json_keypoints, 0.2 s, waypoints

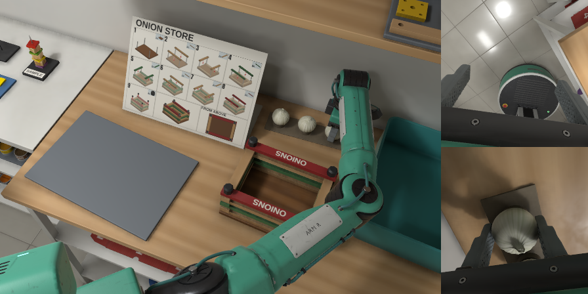R 466 -846 36, -1 0 -100, -66 75 1, 52. L 646 251 212, 0 0 -100, 0 -100 0, 110. Base. Camera -114 -180 1060, 52 -25 -81, -40 -91 2
{"right": {"points": [466.4, -846.5, 155.6, 489.6, -873.2, 35.4, 441.9, -818.7, 35.8]}, "left": {"points": [645.8, 250.4, 331.5, 645.6, 185.6, 211.4, 645.6, 315.6, 211.6]}, "base": [0.0, 0.0, 0.000]}

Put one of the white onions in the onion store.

{"right": {"points": [467.1, -845.3, 172.5, 489.2, -871.6, 52.4, 443.5, -819.3, 52.6]}, "left": {"points": [646.1, 250.6, 331.2, 646.0, 185.7, 211.1, 646.0, 315.7, 211.2]}, "base": [0.0, -0.2, 0.000]}
